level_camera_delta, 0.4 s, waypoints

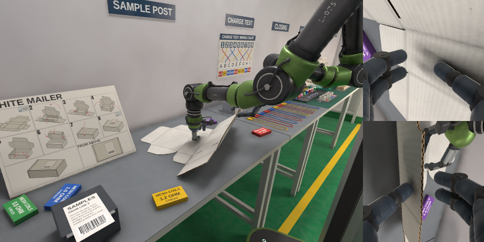R 246 270 808, -72 66 21, -64 -75 18, 25, tips 0 -21 145, 12 21 146, -12 21 146. L 91 404 863, 27 79 56, -35 62 -71, 32, tips 0 21 144, 12 -28 147, -12 -28 147. Base. Camera 432, 0 37 93, 100 0 0

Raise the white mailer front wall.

R550600478498499493499t500500501i500500500m500500500 L504499504499500500550t500544499i500494500m500494500 B500500500
